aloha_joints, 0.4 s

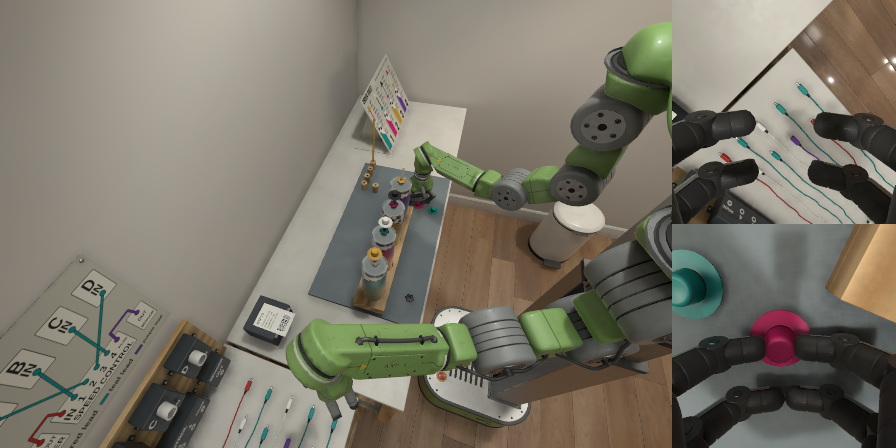R joints 27 -9 40 57 147 106 96, 434 -374 20, 0 0 -100, 92 40 0, 15, tips 19 -17 130, 18 13 130, -18 8 128, -18 -8 128. L joints 27 -3 87 32 65 -153 -8, 486 406 305, 0 0 -100, -71 71 0, 35, tips 18 25 130, 18 -25 130, -18 -25 130, -18 25 130. Torso joints 826. Base. Camera 388 485 1022, 27 -53 -81, -93 -34 -8
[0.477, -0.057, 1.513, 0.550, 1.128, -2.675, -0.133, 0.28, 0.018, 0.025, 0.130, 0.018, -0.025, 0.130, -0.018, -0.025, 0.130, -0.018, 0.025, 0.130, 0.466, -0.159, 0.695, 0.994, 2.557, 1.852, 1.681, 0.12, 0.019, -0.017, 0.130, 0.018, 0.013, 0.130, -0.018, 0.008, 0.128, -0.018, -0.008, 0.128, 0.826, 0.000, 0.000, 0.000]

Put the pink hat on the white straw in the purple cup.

[0.477, -0.057, 1.513, 0.550, 1.128, -2.674, -0.133, 0.28, 0.018, 0.025, 0.130, 0.018, -0.026, 0.130, -0.018, -0.025, 0.130, -0.018, 0.025, 0.130, 0.462, -0.194, 0.853, 1.025, 2.439, 2.069, 1.463, 0.00, 0.019, -0.014, 0.128, 0.018, 0.008, 0.128, -0.018, 0.008, 0.128, -0.018, -0.008, 0.128, 0.826, 0.000, 0.000, 0.000]
